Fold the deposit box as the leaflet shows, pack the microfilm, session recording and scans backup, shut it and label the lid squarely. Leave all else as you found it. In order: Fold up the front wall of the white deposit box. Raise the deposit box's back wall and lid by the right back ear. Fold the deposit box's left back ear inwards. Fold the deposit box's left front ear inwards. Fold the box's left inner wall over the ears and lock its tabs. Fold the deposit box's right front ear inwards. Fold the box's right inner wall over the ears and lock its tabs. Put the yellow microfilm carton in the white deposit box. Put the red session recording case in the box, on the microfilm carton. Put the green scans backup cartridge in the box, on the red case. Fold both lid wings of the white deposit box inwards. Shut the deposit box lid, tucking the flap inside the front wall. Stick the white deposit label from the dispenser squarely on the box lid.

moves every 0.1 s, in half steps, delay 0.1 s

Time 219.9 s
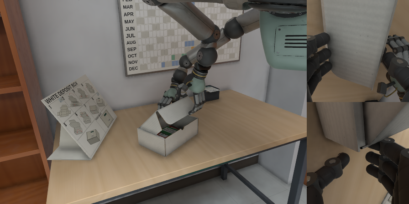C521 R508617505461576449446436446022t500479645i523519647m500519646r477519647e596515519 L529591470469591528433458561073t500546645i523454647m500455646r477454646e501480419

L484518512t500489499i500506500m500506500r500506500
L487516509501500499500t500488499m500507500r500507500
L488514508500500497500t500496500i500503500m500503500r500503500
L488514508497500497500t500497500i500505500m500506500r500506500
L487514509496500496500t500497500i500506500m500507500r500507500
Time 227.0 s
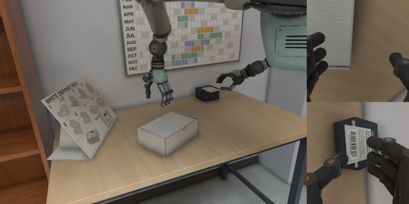C521 R599602574433551554479417552026t500477645i523521646m500521646r477521647e681498513 L498587484493599507427490567090t500555645i523448647m500447647r477448647e495479414

R485540508532500514500
R483530511526500511500
R480520510522502509500
R480512513521502508500
R480510513517500506500
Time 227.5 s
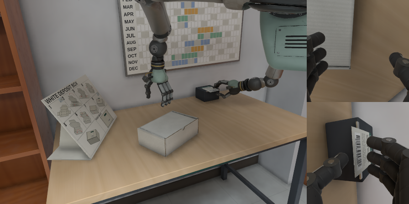C521 R594611578429529564488405530026t500477645i523521646m500521646r477521647e665518518 L498587484493599507427490567090t500555645i523448647m500447647r477448647e495479414

R487504509510500505500
hold
hold
Rt500502500i500499500m500499500r500498500
Rt500505500i500496500m500496500r500495500
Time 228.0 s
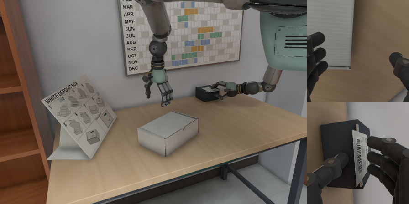C521 R592613580428523566491403524026t500477645i523521646m500521646r477521647e660525516 L498587484493599507427490567090t500555645i523448647m500447647r477448647e495479414

Rt500505500r500495500
Rt500505500i500496500m500496500r500495500
Rt500505500i500496500m500496500r500495500
Rt500505500i500496500m500496500r500495500
Rt500505500i500496500m500496500r500495500
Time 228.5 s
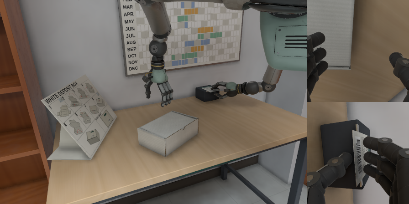C521 R592613580428523566491403524014t500483645i523516646m500515646r477514647e660525516 L498587484493599507427490567090t500555645i523448647m500447647r477448647e495479414

Rt500505500i500496500m500496500r500495500
Rt500505500i500496500m500496500r500495500
Rt500505500i500496500m500496500r500494500
Rt500505500i500496500m500496500r500499499
Rt500501500i500496500m500495500r500500499
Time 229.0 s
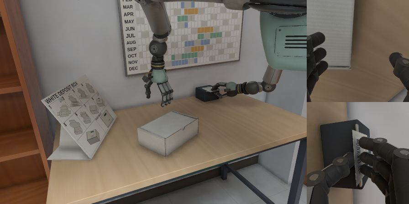C521 R592612580428523566491403524002t500490645i523510646m500510646r477509648e660525516 L498587484493599507427490567090t500555645i523448647m500447647r477448647e495479414

Rt500499500i500496500m500495500
Rt500501499i500498500m500499500r500498499
Rt500505498r500497499
Rt500509497i500499499m500499499r500495499
hold
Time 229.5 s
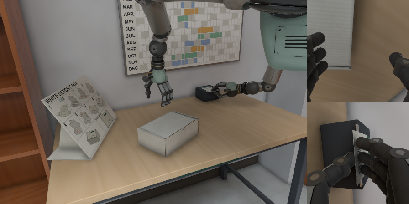C521 R592613580428523566491403524000t500491645i523506646m500507647r477510647e660525516 L498587484493599507427490567090t500555645i523448647m500447647r477448647e495479414

Rm500497498r500495498
Rm500496498
Ri500498499
hold
R500496497t500505498
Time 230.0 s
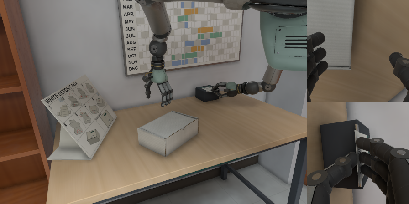C521 R592612580428523566491403524000t500493645i523507646m500508646r477510647e660525516 L498587484493599507427490567090t500555645i523448647m500447647r477448647e495479414

R500484500497500497500
R499470501493500495500
R498460504492500497500
R498458504492500497500i500497499m500495498r500499500
R500450503493500498500i500499500r500499500
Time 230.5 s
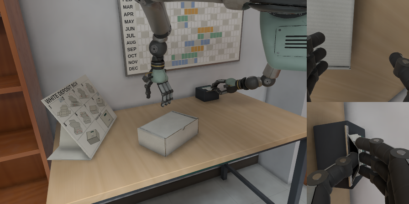C521 R592607581429528564488405528000t500494645i523506645m500508646r477505645e664518518 L498587484493599507427490567090t500555645i523448647m500447647r477448647e495479414

R500442500496500498500r500499500
R500436497
R500436497
R500460497
hold
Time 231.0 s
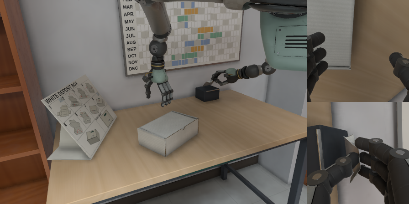C521 R592592581429531564487406531000t500494644i523505646m500508646r477505645e674505517 L498587484493599507427490567090t500555645i523448647m500447647r477448647e495479414

R499496499
hold
R498496491
R481498458500496500500
R458498422501492501500
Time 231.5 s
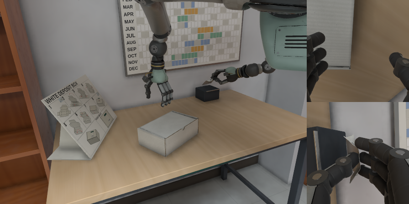C521 R591591580429531563487406531000t500494644i523505646m500508646r477505645e675504516 L498587484493599507427490567090t500555645i523448647m500447647r477448647e495479414

R448498404501490501500
R448498404501490501500
R449498406501492501500e478516509
R448498404501490501500
R447496407501490501500
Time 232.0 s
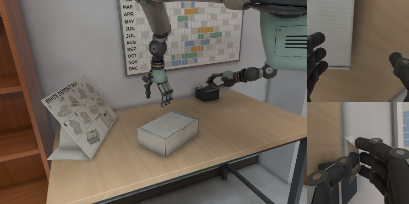C521 R577591555424529557486405529000t500494644i523505646m500508646r477505645e673507517 L498587484493599507427490567090t500555645i523448647m500447647r477448647e495479414

R449498403503490500500
R449496406503490500500
R449498406501490501500
R446500403501490501500e453544505
R449498406501490501500e450544502
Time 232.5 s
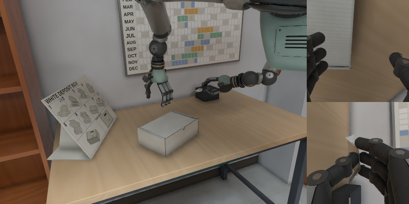C521 R563591530419528551484405526000t500494644i523505646m500508646r477505645e665515518 L498587484493599507427490567090t500555645i523448647m500447647r477448647e495479414

R448498404501490501500e458550495
R448498401501490501500e465558486
R449498403501490501500e463560483
R448498404501490501500e466562477
R446498403501490501500e466566472
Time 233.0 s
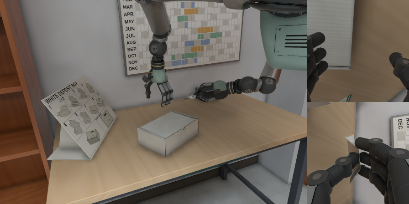C521 R549591504414527543482404524000t500494644i523505646m500508646r477505645e654529516 L498587484493599507427490567090t500555645i523448647m500447647r477448647e495479414

R449498406501490501500e470564465
R448498404501490501500e474568456
R450498407503490500500e472564452
R451502414503492500500
R452506427500494500500
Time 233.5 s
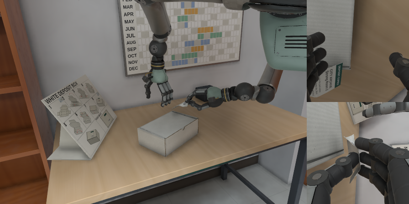C521 R534591479410525536481404520000t500494644i523505646m500508646r477505645e646548506 L498587484493599507427490567090t500555645i523448647m500447647r477448647e495479414

R454510441
R457514453499498499500 L500502497
R463516463496498496500m500494498r500499500e458518481 L501514499
R470520470491498490500 L503526500500502500500
R482520484484500485500 L503532500
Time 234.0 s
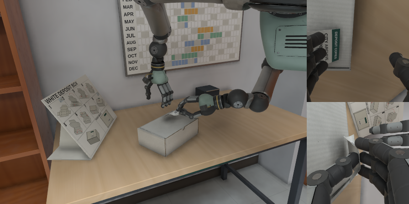C521 R523595466410528533478405522000t500494644i523505646m500508646r477504645e635558496 L498590484493600507427490567090t500555645i523448647m500447647r477448647e496480414

R495520494480500481500 L503534500501502501500
R500520497478500479500 L506534500
R501518501480500481500 L504530499
R501510499486500488500 L503518497
hold
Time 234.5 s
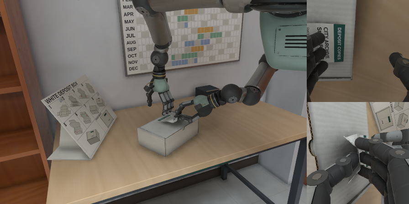C521 R521601465416548527463415539000t500494645i523505646m500508647r477504645e633555500 L499599485492599507428490568090t500555645i523448647m500447647r477448647e497487416

L500498497
hold
Ri500499500m500493497
hold
hold
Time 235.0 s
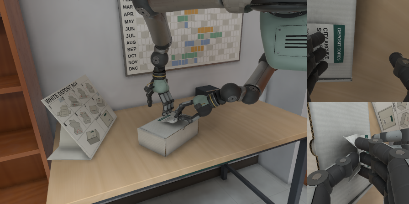C521 R521601465417549526463416539000t500494645i523505646m500508647r477504645e634554501 L499599485492599507428489568090t500555645i523448647m500447647r477448647e497487416

hold
hold
R500498494500498500500 L496508501
R503498494500496500500 L490518507
R506498495500496500500 L488522511
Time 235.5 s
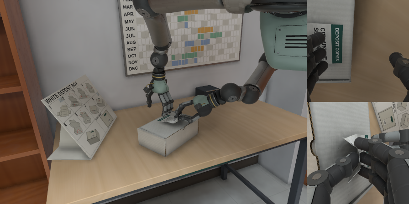C521 R521601465417549525462416539000t500494645i523505646m500508646r477504645e634554501 L498600486492599507428489568090t500555645i523448647m500447647r477448647e498488417

R504498496500496500500 L490520509
L494518503
R502500496t500503499m500494498 L496518498
Rt500501500m500498499 L500516497
Rt500499500m500501500 L502516496
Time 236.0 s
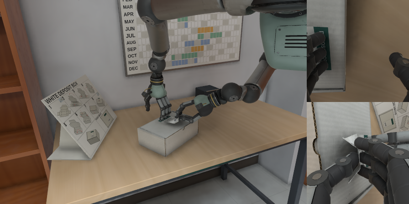C521 R522601464416549523462416538000t500493645i523505646m500508647r477504645e635553502 L496606488492599507427490568091t500555645i523447647m500447647r477447647e500493419

Ri500501500r500501500
R499498499t500499500i500502500m500501500r500502500
Rm500502500 Lr500499500
Rt500497500i500504500m500503500r500504500
R499500499t500491500i500507501m500507500r500507501 Li500499500
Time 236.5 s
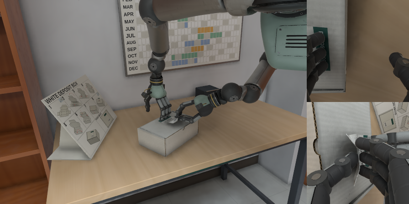C521 R522601464416549523462416538000t500492645i523506646m500510647r477506645e635553502 L496606488493600506427491568090t500555645i523447646m500447647r477447647e501494419

R500500497t500487500i500509501m500508500r500510501 L502512496
R505500493t500487499i500508501m500506500
R510500488t500489499m500502500r500506500
R515500484t500493499r500503500e499502499 Lr500499500
R519498480t500497499 Li500500501
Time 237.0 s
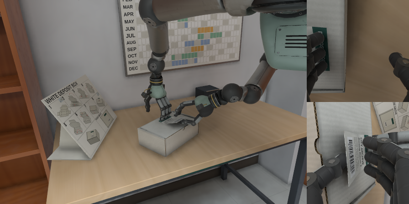C521 R523602464416549524462416538022t500477645i523516647m500517647r477516646e635554501 L496606488494600505427492568092t500555645i523445646m500445646r477445646e501494420

R518498478t500500499 Lm500504501
R518498478t500502499 Li500504502r500503501
R516498482t500503499 Li500506502m500506501
R515500484t500504500
R518500481t500505500 L499512499i500508501r500501500
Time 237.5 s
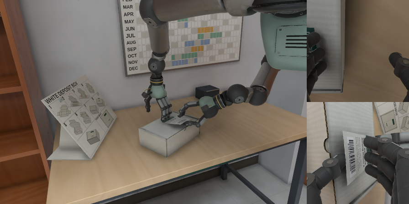C521 R527601460416549524462416538023t500477644i523517647m500517647r477517646e636555500 L496606487494600505427492568091t500555645i523442646m500446647r477446647e501494420

R518498481t500505500
R513500485t500504500 Li500508501
R512502486t500503500 Li500508501r500501500
R506500492 Li500509501
hold
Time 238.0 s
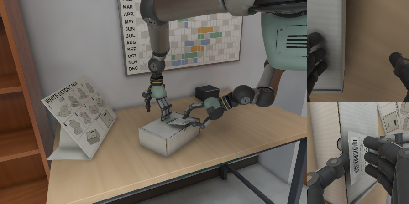C521 R531602456416549523462416538017t500482644i523517647m500517647r477517646e638557497 L497606487494600505427492568090t500555645i523444646m500447646r477447646e502495420

Li500510501
Lm500503501
Rt500500501 Li500511501
hold
Rt500499501
R499500499 Li500510501r500500501
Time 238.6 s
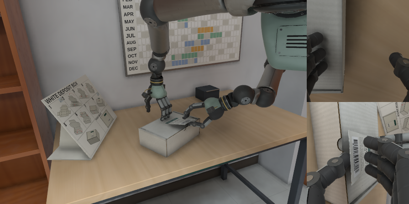C521 R531602456416549523462416538017t500482645i523517647m500517647r477517646e638557497 L497606487494600505427492568090t500555645i523446646m500447646r477447646e502495420

Rt500499500
hold
R500500500
Li500508501
L499502499
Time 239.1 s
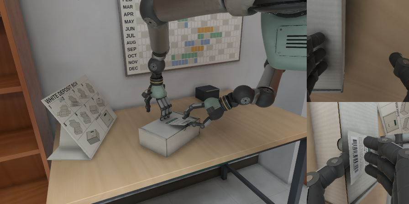C521 R531602456416549523462416538018t500481645i523517647m500517647r477517646e638557497 L496606487494600505427492568090t500555645i523448646m500447647r477447647e501495420

L499486499
R499498499 L502472496i500505501
Rt500500499 L512468486i500497500m500499500
R501496499500496500500 L519472480i500493499m500498499r500500499
R501496504500494500500 L521476478i500493499
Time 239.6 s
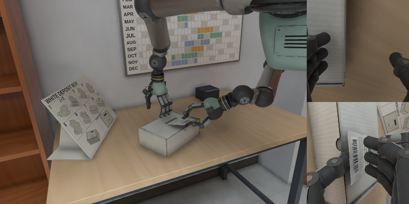C521 R530602457416549523461416538017t500482645i523517647m500517647r477517646e638557497 L498602486492599507428490568088t500555645i523453647m500449647r477447647e499491418

R497498511500494500500 L515482484
R491498514t500499500 L506492492m500499500
R488498514
R488498511
R487498509e487490512
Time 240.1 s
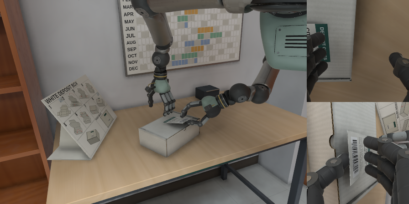C521 R528601460415549520460416537018t500481644i523517647m500517647r477517646e639553501 L500599484492599507428489568090t500555645i523448647m500447647r477447646e496487416

R487498509
R487500509
R488500511
R490498507t500500501
Rt500501501
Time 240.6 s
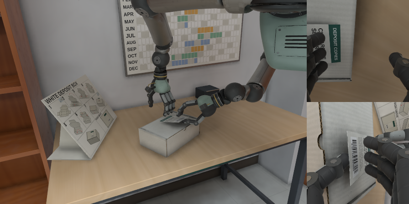C521 R525601464415549520460416537018t500481645i523517647m500517647r477517646e637551504 L500599484492599507428489568090t500555645i523448647m500447647r477447646e496487416

hold
hold
hold
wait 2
R502498496
Rt500500499
